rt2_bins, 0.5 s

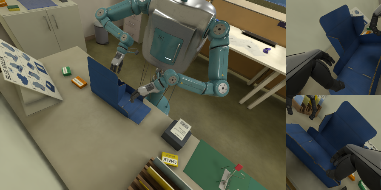R 400 -180 114, 11 1 -99, 99 7 12, 26, tips 15 27 124, 21 68 125, 4 68 125. L 482 61 127, 8 -25 -96, -89 42 -19, 66, tips 15 -6 124, 21 -87 125, 4 -88 125. Base. Camera 902 276 728, -58 -27 -77, -56 81 15

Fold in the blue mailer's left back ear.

0 127 126 103 128 128 131 199 128 131 128 128 125 128 128 127 128 136 128 125 125 128 131 79 128 128 128 128 128 128 128 128 128 128 128 128
